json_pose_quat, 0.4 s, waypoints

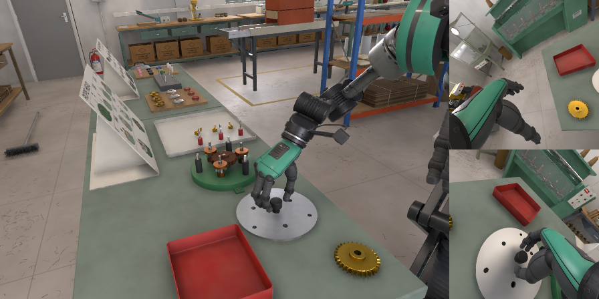R 455 -301 34, 0 0 -100, 99 -16 0, 40, tips 15 19 124, 23 74 125, 6 74 125, -10 41 64, -22 40 58. L 461 1 264, 0 0 -100, -100 0 0, 96, tips 15 12 123, 21 -106 124, 4 -106 125, -13 -107 122, -28 -104 102. Camera 891 87 468, -54 -71 -46, -77 63 -6
{"right": {"position": [0.455, -0.301, 0.034], "rotation": [0.000, 0.763, 0.647, 0.002], "gripper": 0.040, "thumb": [0.015, 0.019, 0.124], "index": [0.023, 0.074, 0.125], "middle": [0.006, 0.074, 0.125], "ring": [-0.010, 0.041, 0.064], "little": [-0.022, 0.040, 0.058]}, "left": {"position": [0.461, 0.001, 0.264], "rotation": [0.000, 0.707, -0.707, 0.000], "gripper": 0.096, "thumb": [0.015, 0.012, 0.123], "index": [0.021, -0.106, 0.124], "middle": [0.004, -0.106, 0.125], "ring": [-0.013, -0.107, 0.122], "little": [-0.028, -0.104, 0.102]}}

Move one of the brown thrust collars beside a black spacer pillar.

{"right": {"position": [0.455, -0.300, 0.062], "gripper": 0.044, "thumb": [0.014, 0.017, 0.124], "index": [0.023, 0.076, 0.125], "middle": [0.006, 0.076, 0.125], "ring": [-0.010, 0.040, 0.066], "little": [-0.022, 0.040, 0.059]}}
